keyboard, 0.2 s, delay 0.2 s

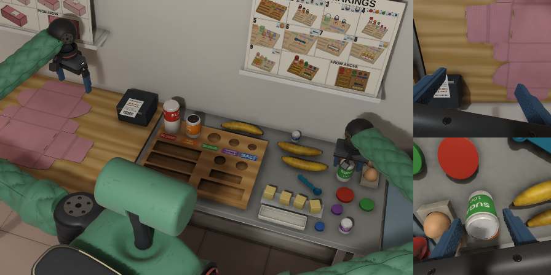R 485 1295 1085, 6 98 19, -96 0 29, 65. L -446 1115 1298, 0 100 0, -85 0 52, 110. Camera 1359, 0 73 68, 100 -1 0

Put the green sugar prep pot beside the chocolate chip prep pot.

R> a1 x40
